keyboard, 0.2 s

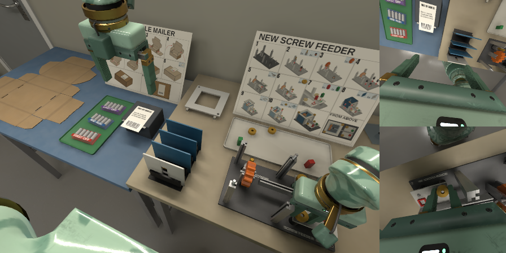R 268 470 122, 0 100 0, -90 0 43, 27. L -138 249 344, 0 100 0, 92 0 -39, 110. Base. Camera 1383, 0 76 65, 100 0 0

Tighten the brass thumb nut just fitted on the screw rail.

R> e22 x10
